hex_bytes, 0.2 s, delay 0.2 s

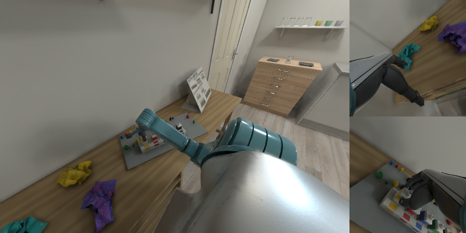R -176 493 445, 1 100 0, -51 0 86, 25, tips 15 26 124, 23 67 125, 6 67 125. L -352 456 -90, 5 100 -3, 86 -6 -50, 96, tips 15 12 123, 21 -106 124, 4 -106 125. Base. Head -60 38. Camera 1370, 0 61 79, 100 0 0

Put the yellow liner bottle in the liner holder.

7FA804837800800800E35800800800800800800800800800800800800800800800000800800800800800800800800800800800800800800
